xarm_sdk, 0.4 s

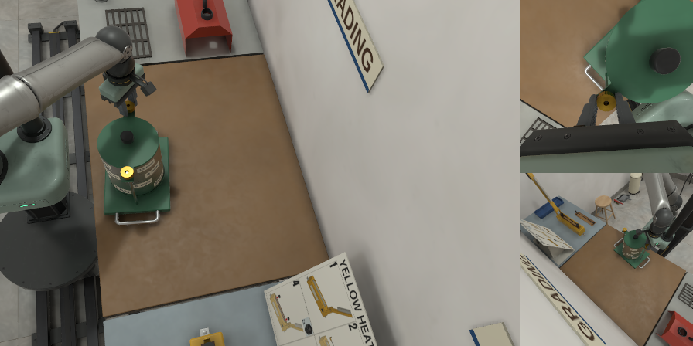R -9 417 212, 0 0 -100, 74 -67 0, 28. Base. Camera 684 480 1149, -42 22 -88, 23 96 13
arm.set_servo_cartesian([-9.0, 417.3, 211.6, -180.0, 0.4, 47.6])
arm.set_gripper_position(220)
base.move(0.0, 0.0, 0.0)

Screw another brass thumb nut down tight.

arm.set_servo_cartesian([-9.0, 417.2, 211.5, -180.0, 0.3, 48.1])
arm.set_gripper_position(358)
base.move(-0.1, 0.0, 0.0)
